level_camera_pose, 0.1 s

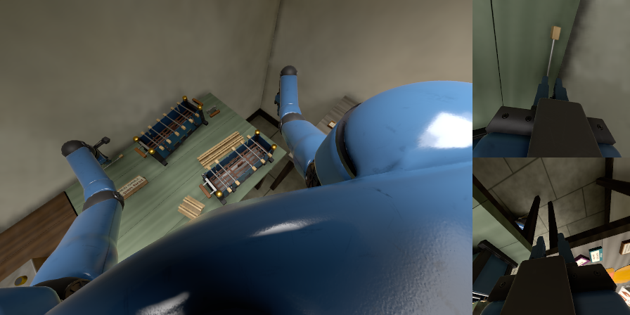R 268 717 632, 11 98 -17, 85 0 52, 27. L -683 751 345, -25 94 23, -69 -34 64, 14. Base. Camera 810, 0 90 43, 100 0 0
R567679408511598483585500552027 L329688336475594523431466564014 B500500500

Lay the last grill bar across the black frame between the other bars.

L328694337475594524432466564014
